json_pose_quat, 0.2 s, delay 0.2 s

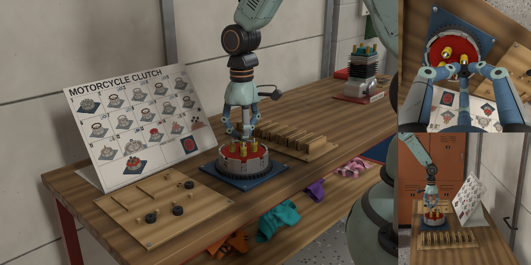R 411 26 962, 0 0 -100, 9 100 0, 18, tips 0 -16 146, 13 8 146, -17 8 146. Base. Camera -214 694 1334, 72 -59 -37, -65 -75 -6
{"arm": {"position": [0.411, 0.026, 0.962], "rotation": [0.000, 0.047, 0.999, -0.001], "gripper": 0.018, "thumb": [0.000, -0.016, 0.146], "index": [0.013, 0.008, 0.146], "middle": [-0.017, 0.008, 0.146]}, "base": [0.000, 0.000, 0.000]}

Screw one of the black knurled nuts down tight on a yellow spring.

{"arm": {"position": [0.409, 0.025, 0.959], "rotation": [0.001, 0.030, 1.000, -0.002], "gripper": 0.003, "thumb": [0.000, -0.006, 0.141], "index": [0.001, 0.002, 0.139], "middle": [-0.002, -0.001, 0.139]}}
